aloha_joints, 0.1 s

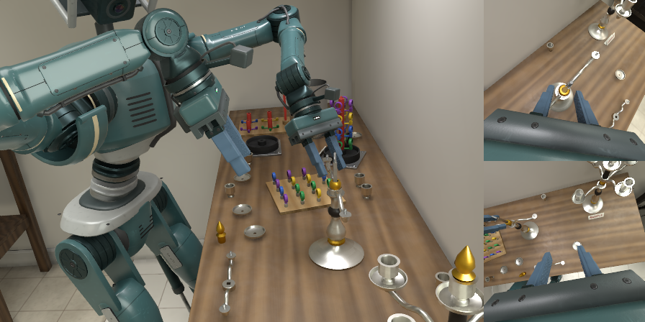R joints 132 67 -107 121 -79 79 33, 428 -247 1165, 40 16 -90, 36 -93 0, 49. L joints 105 37 -111 114 -113 46 49, 499 50 1014, 47 -38 -80, -64 -77 -1, 39. Torso joints 426. Base. Camera 684 -807 1439, -38 83 -41, 92 37 -10
[1.824, 0.646, -1.938, 1.988, -1.964, 0.811, 0.856, 0.36, 2.299, 1.167, -1.864, 2.112, -1.372, 1.380, 0.579, 0.45, 0.426, 0.000, 0.000, 0.000]

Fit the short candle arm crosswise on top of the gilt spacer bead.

[1.919, 0.679, -1.916, 2.027, -1.847, 0.881, 0.838, 0.36, 2.240, 1.213, -1.873, 2.180, -1.388, 1.301, 0.457, 0.45, 0.426, 0.000, 0.000, 0.000]
